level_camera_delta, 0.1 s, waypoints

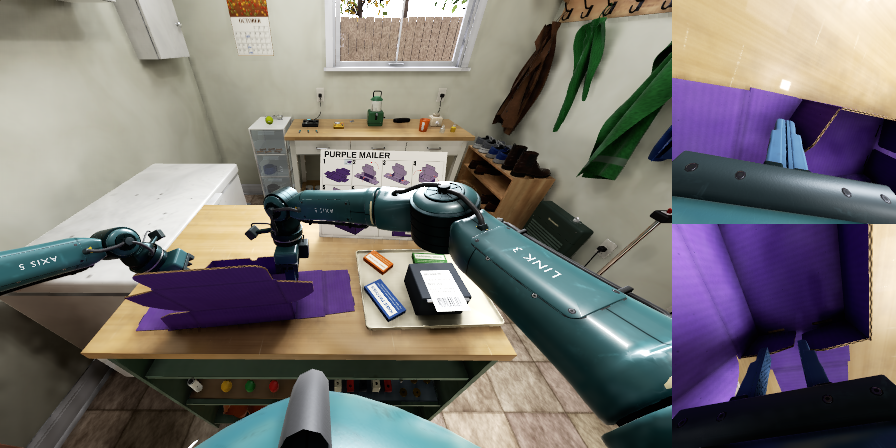R -108 463 353, 1 99 -17, -6 17 98, 36. L -375 501 375, 32 92 23, 93 -35 10, 0. Base. Camera 540, 0 62 78, 100 0 0

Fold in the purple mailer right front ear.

R501513500500500500503 L531501492502499499505 B500500500
